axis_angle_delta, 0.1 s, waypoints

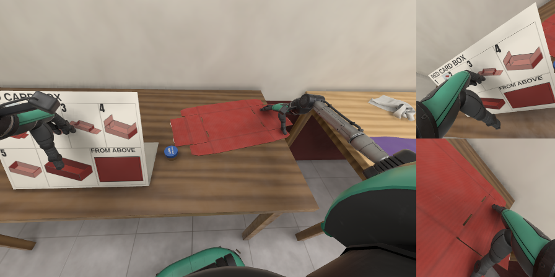R 546 -539 796, 0 -2 -100, 100 3 0, 96, tips 16 -37 105, 25 140 101, 3 147 108, -17 141 102, -31 125 83. L 478 215 989, 0 0 -100, -100 0 0, 96, tips 15 12 123, 21 -106 124, 4 -106 125, -13 -107 122, -28 -104 102. Base. Head -20 42. Camera 126 -27 1306, 62 -26 -74, -34 -94 4

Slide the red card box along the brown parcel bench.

right position: -0.8 -1.0 -0.6; rotation: 0.22 0.97 -0.04 1.4; thumb: -0.1 0.0 0.0; index: 0.1 0.0 -0.1; middle: 0.2 0.2 -0.2; ring: 0.1 -0.1 0.1; little: 0.0 0.0 0.1
left position: 0.1 0.0 0.0; rotation: 0.90 0.39 0.17 0.2
head: -0.5 0.3
